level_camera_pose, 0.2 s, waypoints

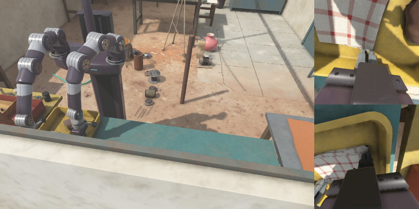R -649 1002 712, 0 100 1, -99 0 16, 4. L -417 1013 774, 0 100 0, 16 0 99, 12. Base. Camera 1032, 2 68 73, 100 -3 0
R338751428500600501401500516004 L396753444500600500516500599012 B500500500

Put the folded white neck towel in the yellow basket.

R338747427500600501401500516005 L396754444500600500516499599012
